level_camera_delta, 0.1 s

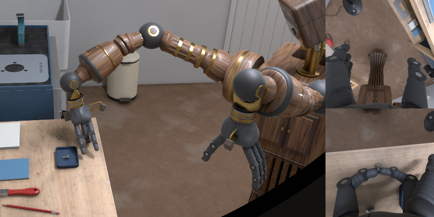R -187 991 1439, 29 95 -12, 21 -18 -96, 1, tips 0 -13 128, 23 101 130, 0 7 131, -23 101 130. L 240 705 956, 0 100 0, -85 0 52, 126, tips 0 76 145, 23 -74 147, 0 -74 147, -23 -74 147. Camera 994, 4 50 87, 100 -9 0

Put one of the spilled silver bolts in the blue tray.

R500499500500500500499t500503499i500494505m500494497r500494505 L499500500
